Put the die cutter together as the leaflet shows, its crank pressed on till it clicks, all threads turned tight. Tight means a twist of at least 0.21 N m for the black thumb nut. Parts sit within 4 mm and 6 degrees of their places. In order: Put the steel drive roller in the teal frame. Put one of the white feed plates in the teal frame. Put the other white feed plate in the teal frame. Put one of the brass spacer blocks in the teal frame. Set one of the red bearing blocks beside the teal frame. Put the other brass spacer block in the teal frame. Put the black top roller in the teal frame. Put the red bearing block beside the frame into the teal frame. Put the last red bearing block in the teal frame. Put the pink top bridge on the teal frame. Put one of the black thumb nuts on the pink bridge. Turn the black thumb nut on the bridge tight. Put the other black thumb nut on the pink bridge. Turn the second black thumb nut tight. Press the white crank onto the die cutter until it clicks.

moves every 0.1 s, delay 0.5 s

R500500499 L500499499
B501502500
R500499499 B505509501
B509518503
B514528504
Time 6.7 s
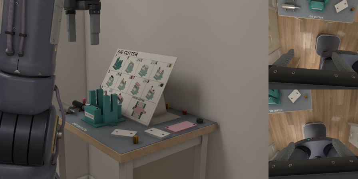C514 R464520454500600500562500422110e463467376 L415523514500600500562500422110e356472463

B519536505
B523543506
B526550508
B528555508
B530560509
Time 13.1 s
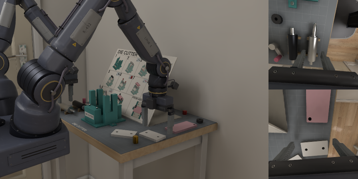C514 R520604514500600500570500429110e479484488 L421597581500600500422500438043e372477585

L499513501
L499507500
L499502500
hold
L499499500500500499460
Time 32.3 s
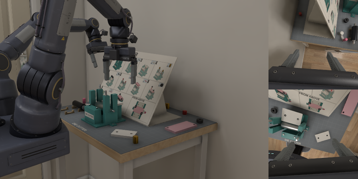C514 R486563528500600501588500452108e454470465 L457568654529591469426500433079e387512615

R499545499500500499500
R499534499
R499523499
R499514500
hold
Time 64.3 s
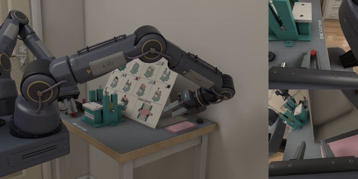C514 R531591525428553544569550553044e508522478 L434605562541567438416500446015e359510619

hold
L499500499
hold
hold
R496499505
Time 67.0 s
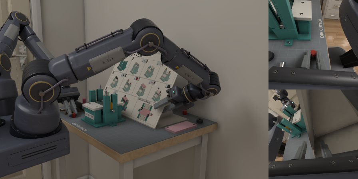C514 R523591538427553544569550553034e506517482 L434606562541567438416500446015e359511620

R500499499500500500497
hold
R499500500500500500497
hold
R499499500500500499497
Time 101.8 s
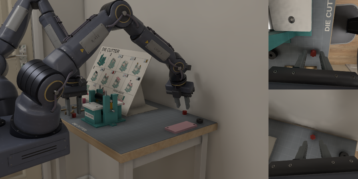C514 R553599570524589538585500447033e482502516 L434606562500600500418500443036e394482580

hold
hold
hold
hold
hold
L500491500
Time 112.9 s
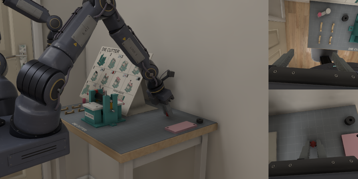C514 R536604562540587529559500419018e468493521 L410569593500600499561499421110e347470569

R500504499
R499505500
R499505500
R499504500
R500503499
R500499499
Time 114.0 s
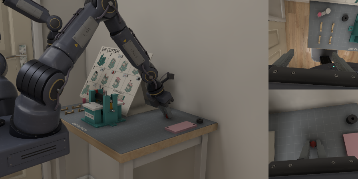C514 R536607562540587529559500419018e469495521 L411569592500600499561499421110e347470569

R500499499500500500516
hold
hold
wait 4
R499493499
R499483499500499500500
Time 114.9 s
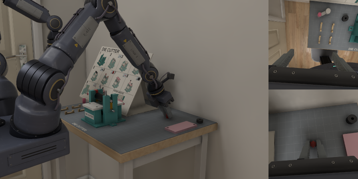C514 R536607562540587529559500419020e469495521 L411569593500600499561499421110e347470569

R499471500498493503500
R498463501495485506503
R498468501489473510500
R497482500483462512500
R498498498479457512500e524522507
R498507497479458510500
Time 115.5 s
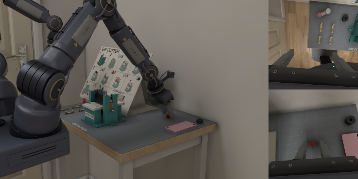C514 R536604562540587529559500419034e468493520 L411569593500600499561499421110e347470569

R499514496481464506500
R500518496485471503500
R499518498491483501500
R499515499496493500500
R499509499
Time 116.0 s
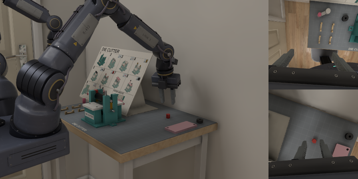C514 R535592562510597521592499460037e472493517 L411569592500600499561499421110e347470569

hold
R499500499500500500500
hold
hold
R500503499
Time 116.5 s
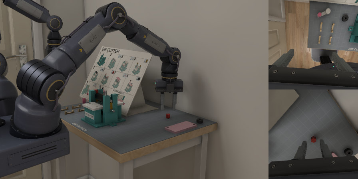C514 R535600561500600500600500501037e478504523 L411569593500600499561499421110e347470569

R500508500500501500500
R500511500
R500509500501501500500
R500505499501501500500
hold
hold
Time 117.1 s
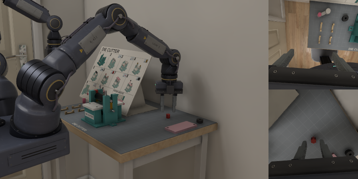C514 R535602561500600499600500502037e478505524 L411569593500600499561499421110e347470569

R499499500500500500463
hold
hold
hold
hold
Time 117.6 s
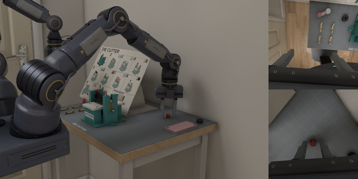C514 R536606561500600500600500501037e479507524 L411569593500600499561499421110e347470569

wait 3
R499492499
R497482498500501500500
R490470496500504499500
R480463493500509500500e477472494
R469461489500513500500
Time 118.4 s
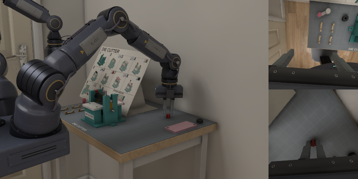C514 R535606561499600500600501501015e479507524 L411569593500600499561499421110e347470569

R460463486500517500500
R453466483500520500500
R450470482499522501500
R448471482499523501500
R448472482499523500500e457473476
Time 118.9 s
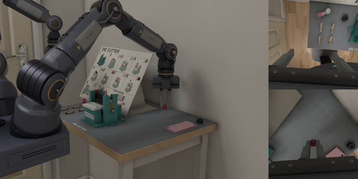C514 R530593560500600500600500492015e474499522 L411569593500600499561499421110e347470569

R446471482500523500500e455475472
R447473481500523501500e457478469
R450479482500522501500
R454487484499520500500
R462501487499516500500
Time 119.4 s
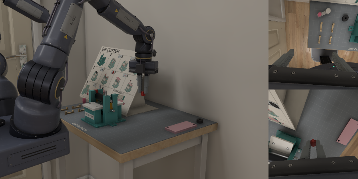C514 R505577552500600500590500456015e453480512 L411569593500600499561499421110e347470569

R475513491500511500500
R488516495500506500500
R496513497
R499508499
R499503499
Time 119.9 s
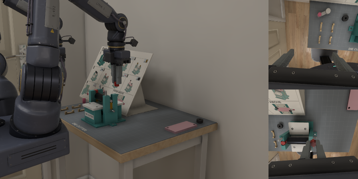C514 R480567543500600500567500426015e432469496 L411569593500600499561499421110e347470569

hold
hold
hold
R500501499
R500503499500500501500
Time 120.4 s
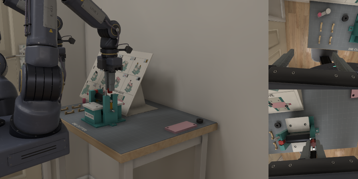C514 R475573542500600500561500421015e429470497 L411569593500600499561499421110e347470569

R500504499
R500504499
R500504499
R500505499
R500505499
R500504498
hold
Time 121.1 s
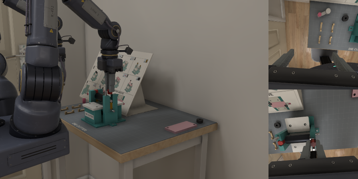C514 R475575542499600500561501421015e430470498 L411569593500600499561499421110e347470569

hold
hold
R500500499500500500513
hold
hold
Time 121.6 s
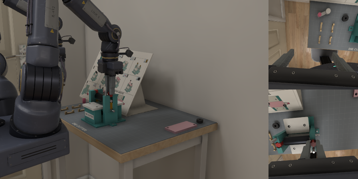C514 R475577542499600500561500421015e430470499 L411569593500600499561499421110e347470569

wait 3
R500495499
R500488499500499499500
R504483503502493498516
R512481509504483497500
R519486514507474498500e518498490
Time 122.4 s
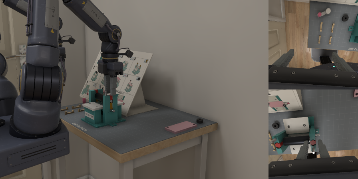C514 R475577541499600500561501421028e431470499 L411569593500600499561499421110e347470569

R523495518511468499500e528500493
R524503521515465502500
R523507522518465505500
R522510521520467508500
R520511520521469511500
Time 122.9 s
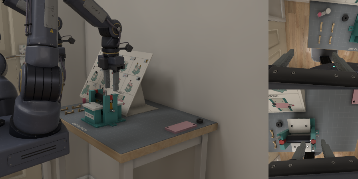C514 R477571543502600503570501428044e431469495 L410569593500600499561499421110e347470569

R519513521522470515500
R517514521523471519500e562538520
R516517519523474522500e563549524
R515519516521478522500
R512521511517483519500
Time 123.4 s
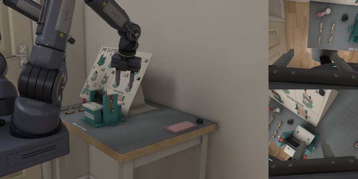C514 R489573554488596527597518482044e452472492 L411569593500600499561499421110e347470569

R508523507512489515500
R504522504507493510500
R501516502503497504500
R499511501
R499505500
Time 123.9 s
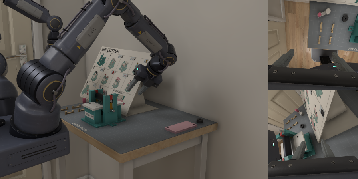C514 R499581564442569543581544539044e483493501 L411569593500600499561499421110e347470569

hold
hold
hold
R496499502
R493499504500501500500
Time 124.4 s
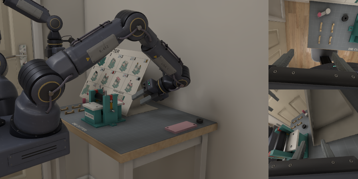C514 R502591567427554543568549554044e495510506 L411569592500600499561499421110e347470569

R490499508
R489499510
R488499513
R487499514
R489500512
R491500509
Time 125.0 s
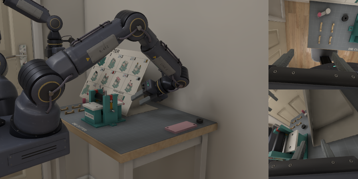C514 R500591568428554543569549553044e495509506 L411569592500600499561499421110e347470569

R495499505
hold
hold
R500500499500500500497
hold
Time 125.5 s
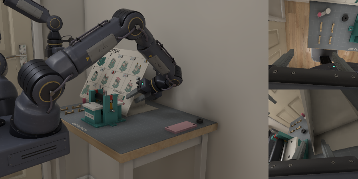C514 R495591574428554544569550553044e493509509 L411569593500600499561499421110e347470569

hold
R499499499
R499499499500500500497
hold
R499499499500500500497
hold
R499499499501500500497
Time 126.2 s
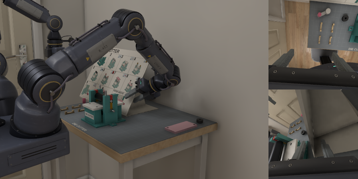C514 R494591575428554544569550553041e492509509 L411569593500600499561499421110e347470569

hold
R500499500500500500497
hold
R500500499500500500497
R499500499
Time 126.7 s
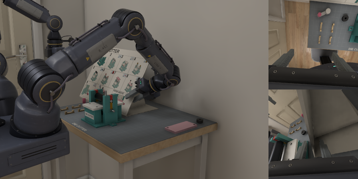C514 R494591575428554544569550553035e492509509 L411569593500600499561499421110e347470569

R499499499500500500497
hold
R499499499500500500497
hold
R500500499500500500497
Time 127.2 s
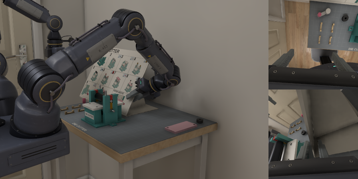C514 R494591575428553544569550553026e492509509 L411569593500600499561499421110e347470569

hold
R499499499500500500497
R499499500
R499499500500500500497
Re498500503
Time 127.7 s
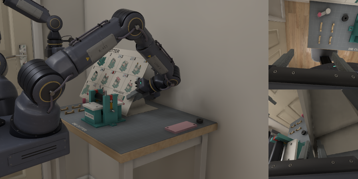C514 R494591575428553544569550553020e492509509 L411569593500600499561499421110e347470569

R499499499500500499497
hold
R499499499500500500497
hold
R500500500
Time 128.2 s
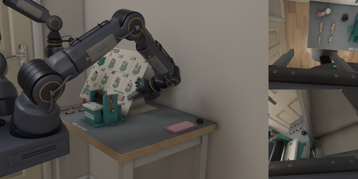C514 R494591575428553544569550553011e492509509 L411569593500600499561499421110e347470569

hold
hold
R500500499500501500507
hold
hold
